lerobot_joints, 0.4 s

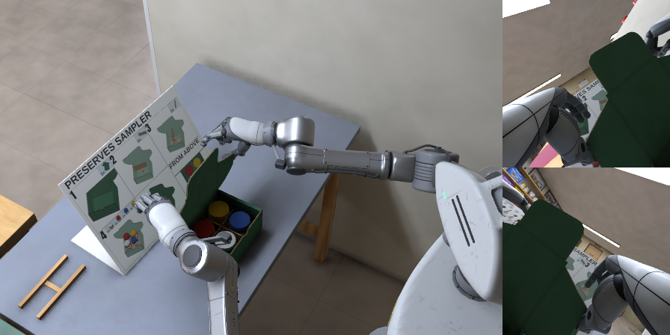R joints 30 40 -36 90 29 -16 21, 782 -216 177, 56 31 -77, 67 38 64, 35, tips 13 15 134, 16 85 135, 7 47 80, -11 44 72. L joints 27 12 -37 90 -29 -43 55, 741 38 178, 63 -12 -77, -75 14 -64, 54, tips 13 -15 134, 25 -85 136, 6 -85 135, -11 -86 131. Torso joints 771. Base. Camera 15 552 1354, 42 -50 -76, -77 -64 0
{"right_j1.pos": 29.7, "right_j2.pos": 40.2, "right_j3.pos": -35.9, "right_j4.pos": 89.8, "right_j5.pos": 29.2, "right_j6.pos": -15.8, "right_j7.pos": 20.6, "right_grip.pos": 34, "right_thumb_x.pos": 12.7, "right_thumb_y.pos": 15.1, "right_thumb_z.pos": 134.1, "right_index_x.pos": 16.3, "right_index_y.pos": 85.5, "right_index_z.pos": 135.4, "right_middle_x.pos": 7.0, "right_middle_y.pos": 46.7, "right_middle_z.pos": 80.5, "right_ring_x.pos": -10.9, "right_ring_y.pos": 43.6, "right_ring_z.pos": 71.5, "left_j1.pos": 26.5, "left_j2.pos": 12.1, "left_j3.pos": -37.3, "left_j4.pos": 90.5, "left_j5.pos": -29.1, "left_j6.pos": -43.1, "left_j7.pos": 55.4, "left_grip.pos": 52, "left_thumb_x.pos": 12.8, "left_thumb_y.pos": -15.5, "left_thumb_z.pos": 134.0, "left_index_x.pos": 25.0, "left_index_y.pos": -85.3, "left_index_z.pos": 135.5, "left_middle_x.pos": 6.1, "left_middle_y.pos": -85.3, "left_middle_z.pos": 135.3, "left_ring_x.pos": -10.9, "left_ring_y.pos": -86.5, "left_ring_z.pos": 131.2, "t1.pos": 770.6, "forward.pos": 0.0, "left.pos": 0.0, "turn_left.pos": 0.0}

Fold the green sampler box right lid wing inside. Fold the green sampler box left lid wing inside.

{"right_j1.pos": 28.8, "right_j2.pos": 43.0, "right_j3.pos": -38.1, "right_j4.pos": 94.8, "right_j5.pos": 33.2, "right_j6.pos": -16.6, "right_j7.pos": 22.6, "right_grip.pos": 32, "right_thumb_x.pos": 13.1, "right_thumb_y.pos": 16.4, "right_thumb_z.pos": 134.2, "right_index_x.pos": 16.7, "right_index_y.pos": 85.6, "right_index_z.pos": 135.4, "right_middle_x.pos": 7.0, "right_middle_y.pos": 46.7, "right_middle_z.pos": 79.9, "right_ring_x.pos": -10.2, "right_ring_y.pos": 43.6, "right_ring_z.pos": 71.6, "left_j1.pos": 26.1, "left_j2.pos": 12.7, "left_j3.pos": -40.1, "left_j4.pos": 94.0, "left_j5.pos": -25.7, "left_j6.pos": -44.9, "left_j7.pos": 57.2, "left_grip.pos": 51, "left_thumb_x.pos": 13.1, "left_thumb_y.pos": -16.3, "left_thumb_z.pos": 134.0, "left_index_x.pos": 25.0, "left_index_y.pos": -85.5, "left_index_z.pos": 135.5, "left_middle_x.pos": 6.2, "left_middle_y.pos": -85.4, "left_middle_z.pos": 135.3, "left_ring_x.pos": -11.0, "left_ring_y.pos": -86.3, "left_ring_z.pos": 131.2, "t1.pos": 770.1, "forward.pos": 0.2, "left.pos": -0.2, "turn_left.pos": 0.0}
